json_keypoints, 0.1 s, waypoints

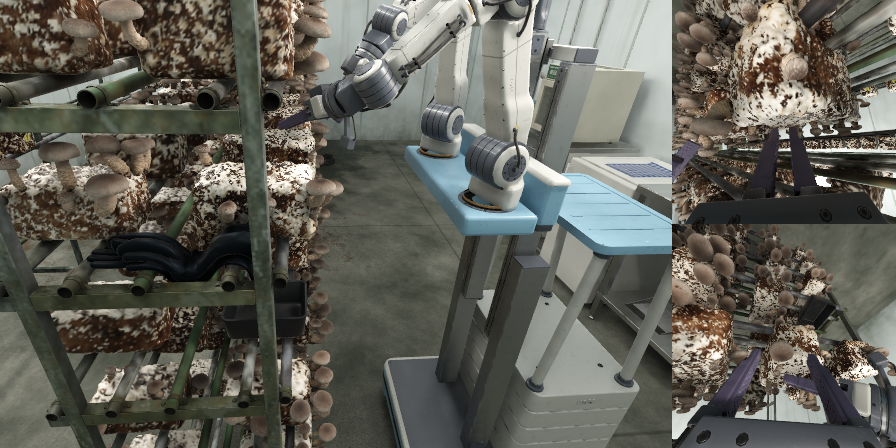R 642 70 1408, 53 26 -80, -28 95 12, 68. L 746 128 1401, 67 -61 -44, 69 72 5, 14. Camera 717 975 1604, -9 -88 -47, -100 8 3
{"right": {"points": [578.3, 38.0, 1504.4, 654.8, 27.9, 1402.5, 629.8, 111.5, 1413.4]}, "left": {"points": [666.3, 200.3, 1453.1, 757.8, 139.9, 1401.6, 734.4, 115.3, 1400.0]}}

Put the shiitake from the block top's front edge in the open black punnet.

{"right": {"points": [579.6, 37.2, 1495.3, 666.7, 25.5, 1402.5, 636.1, 108.0, 1405.0]}, "left": {"points": [667.3, 199.1, 1443.9, 758.5, 138.3, 1392.2, 734.9, 113.9, 1390.4]}}
